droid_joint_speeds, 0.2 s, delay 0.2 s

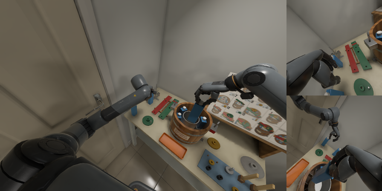R joints 54 60 -36 109 94 -74 -17, 566 -113 382, 0 0 -100, 32 95 0, 13, tips 17 32 123, 25 62 124, 6 60 124, -14 43 56. L joints 25 38 -26 112 23 -83 41, 608 202 262, 2 0 -100, -100 -1 -2, 27, tips 17 -25 124, 25 -68 125, 6 -69 125, -13 -40 67. Torso joints 720. Base. Camera 127 33 742, 68 29 -67, 39 -92 0

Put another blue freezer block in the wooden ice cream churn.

[-0.37, -0.11, -0.23, 0.01, -0.37, 0.35, -0.14, 1.00, 0.000, 0.000, 0.000, 0.000, 0.000, 0.000, 0.000, 0.000, 0.000, 0.000, 0.000, 0.000, -0.01, 0.00, 0.01, 0.01, 0.00, 0.00, 0.00, 0.72, 0.000, 0.000, 0.000, 0.000, 0.000, 0.000, 0.000, 0.000, 0.000, 0.000, 0.000, 0.000, 0.000, 0.000, 0.000, 0.00]
